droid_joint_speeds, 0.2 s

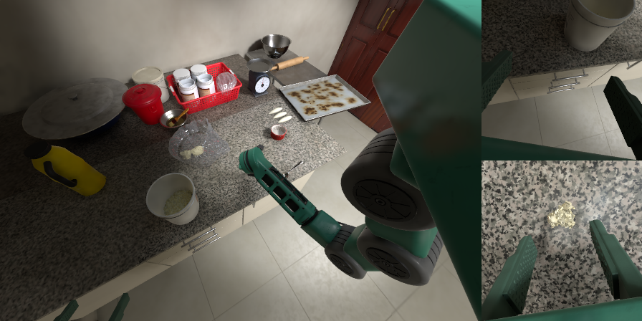R joints 38 -36 24 111 129 101 21, 228 -514 68, 0 -42 -91, -100 1 0, 58. L joints -2 -22 82 46 81 -104 147, 522 35 284, 22 -75 -62, -96 -28 0, 104. Torso joints 460. Base. Head -80 56. Camera 212 -70 792, 9 -55 -83, -99 -17 0

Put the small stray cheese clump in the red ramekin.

[0.13, 0.14, -0.12, -0.22, 0.18, -0.33, 0.05, 0.44, 0.00, 0.00, 0.00, 0.00, 0.00, 0.00, 0.00, 0.00, 0.000, 0.000, 0.000, 0.00, 0.00, 0.00]
